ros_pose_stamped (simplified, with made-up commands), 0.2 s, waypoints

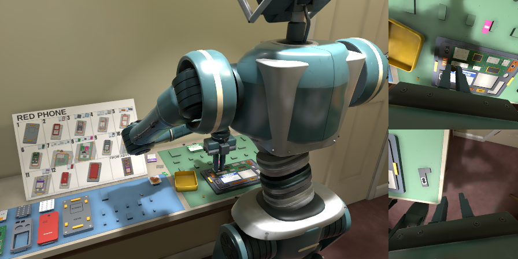R 269 -308 81, 0 0 -100, 40 -92 0, 27. L 313 29 49, 0 0 -100, 0 -100 0, 12. Base. Camera -518 461 656, 84 -34 -44, -37 -93 0
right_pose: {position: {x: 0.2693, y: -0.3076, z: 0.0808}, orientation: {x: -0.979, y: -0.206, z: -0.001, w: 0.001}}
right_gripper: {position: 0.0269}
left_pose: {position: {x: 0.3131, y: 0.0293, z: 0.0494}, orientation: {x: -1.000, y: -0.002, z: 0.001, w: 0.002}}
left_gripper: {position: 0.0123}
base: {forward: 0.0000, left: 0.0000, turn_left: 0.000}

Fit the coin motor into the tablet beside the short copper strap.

right_pose: {position: {x: 0.2694, y: -0.3077, z: 0.0809}, orientation: {x: -0.979, y: -0.206, z: -0.001, w: 0.001}}
left_pose: {position: {x: 0.3126, y: -0.0208, z: 0.0484}, orientation: {x: -1.000, y: -0.002, z: 0.000, w: 0.001}}
left_gripper: {position: 0.0000}
base: {forward: 0.0000, left: -0.0002, turn_left: 0.000}
